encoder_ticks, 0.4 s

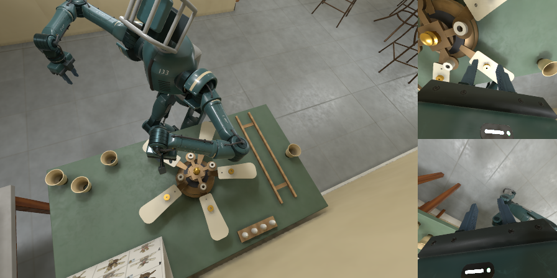R joints 135 75 -124 116 -76 94 103, 372 -356 195, 0 0 -100, -91 -42 0, 44. L joints 92 69 -72 118 100 -107 -94, 374 303 215, 0 0 -100, 57 -82 0, 40. Torso joints 325. Base. Camera 519 559 1024, -39 -20 -90, -64 76 11
3581,2906,633,3369,1179,3117,3223,44,3096,2835,1229,3392,3191,829,974,40,325,0,0,2048

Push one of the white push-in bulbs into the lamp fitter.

3582,2905,633,3369,1179,3117,3223,44,3095,2851,1230,3393,3185,833,1014,37,325,0,0,2048
